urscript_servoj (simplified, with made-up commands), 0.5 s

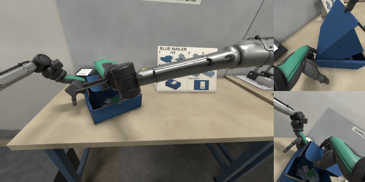R joints 140 27 -116 114 30 -52 101, 611 52 183, 57 21 -79, 74 29 61, 33, tips 15 15 125, 13 83 125, 7 43 70, -10 41 62, -22 39 56. L joints 100 29 -74 46 111 -75 -21, 687 149 54, -32 -26 -91, -74 67 7, 72, tips 15 12 123, 15 -106 124, 7 -44 74, -10 -40 66, -22 -39 60. Torso joints 126. Base. Camera 221 -17 379, 83 -16 -53, -16 -99 5
right: servoj([2.4458, 0.4742, -2.0178, 1.9822, 0.5282, -0.9104, 1.7582])
right: rq_move(168)
right: set_thumb([0.015, 0.015, 0.125])
right: set_index([0.013, 0.083, 0.125])
right: set_middle([0.007, 0.043, 0.070])
right: set_ring([-0.010, 0.041, 0.062])
right: set_little([-0.022, 0.039, 0.056])
left: servoj([1.7498, 0.5115, -1.2837, 0.8012, 1.9383, -1.3018, -0.3711])
left: rq_move(64)
left: set_thumb([0.015, 0.012, 0.123])
left: set_index([0.015, -0.106, 0.124])
left: set_middle([0.007, -0.044, 0.074])
left: set_ring([-0.010, -0.040, 0.066])
left: set_little([-0.022, -0.039, 0.060])
set_torso([0.126])
set_base([0.000, 0.000, 0.0000])

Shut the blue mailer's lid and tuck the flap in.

right: servoj([2.4376, 0.4531, -2.0283, 1.9506, 0.5661, -0.8855, 1.7341])
right: rq_move(161)
right: set_thumb([0.015, 0.012, 0.125])
right: set_index([0.015, 0.082, 0.126])
right: set_middle([0.007, 0.043, 0.073])
right: set_ring([-0.010, 0.041, 0.064])
right: set_little([-0.021, 0.039, 0.058])
left: servoj([1.7506, 0.5082, -1.2841, 0.7997, 1.9382, -1.3021, -0.3746])
left: rq_move(67)
left: set_thumb([0.015, 0.013, 0.123])
left: set_index([0.015, -0.105, 0.123])
left: set_middle([0.007, -0.043, 0.075])
left: set_little([-0.021, -0.039, 0.060])
